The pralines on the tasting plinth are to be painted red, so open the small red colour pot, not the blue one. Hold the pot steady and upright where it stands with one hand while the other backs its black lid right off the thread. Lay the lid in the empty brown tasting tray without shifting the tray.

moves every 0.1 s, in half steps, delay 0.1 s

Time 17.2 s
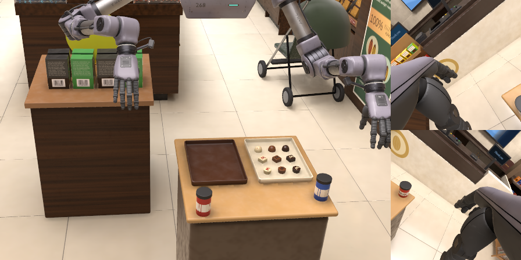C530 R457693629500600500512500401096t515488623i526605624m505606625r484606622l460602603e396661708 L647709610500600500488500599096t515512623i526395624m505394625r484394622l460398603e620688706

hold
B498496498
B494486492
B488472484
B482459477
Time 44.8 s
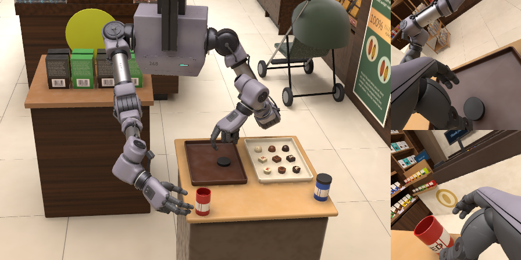C530 R501759583588544517519500402068t515505624i524588625m505588625r489540566l473538559e446730679 L537750660501600500590499544068t515495625i524412626m505411626r489460566l473462559e583756724

R451466488 L500454500
R476482495 L500478500
hold
hold
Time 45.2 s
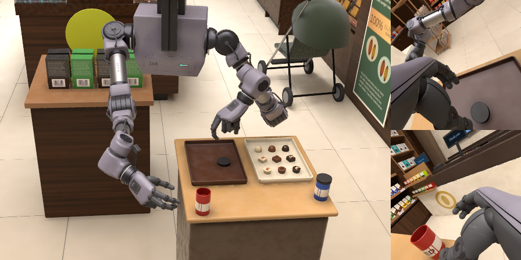C530 R492754581588544517519500402068t515505624i524588625m505588625r489540566l473538559e441730678 L537741660501600500590499544068t515495625i524412626m505411626r489460566l473462559e589750718

hold
hold
hold
R500500500
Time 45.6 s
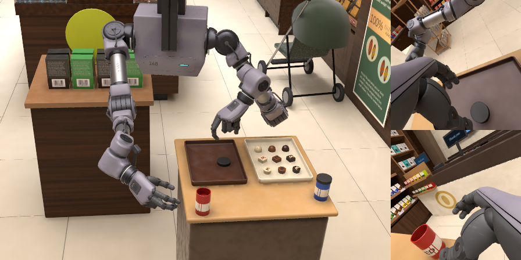C530 R492754581588543517519500402068t515505624i524588625m505588625r489540566l473538559e441730678 L537741660501600500590499544068t515495625i524412626m505411626r489460566l473462559e589749718

hold
hold
hold
hold
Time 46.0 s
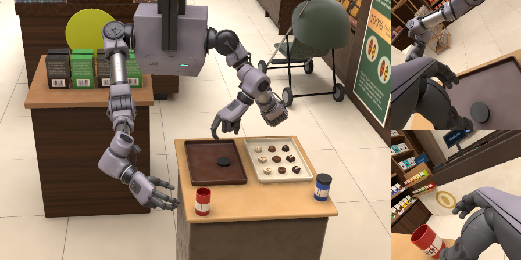C530 R493754581588543517519500402068t515505624i524588625m505588625r489540566l473538559e441730678 L537741660501600500590499544068t515495625i524412626m505411626r489460566l473462559e589749718

hold
hold
hold
hold
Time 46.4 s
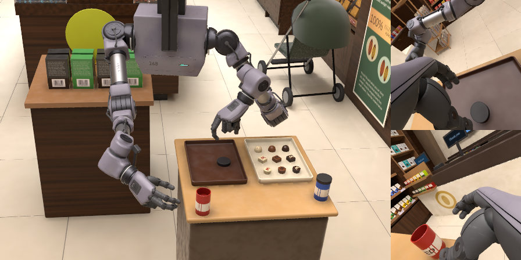C530 R493754581588543517519500402068t515505624i524588625m505588625r489540566l473538559e441730678 L537741660501600500590499544068t515495625i524412626m505411626r489460566l473462559e589749718

done
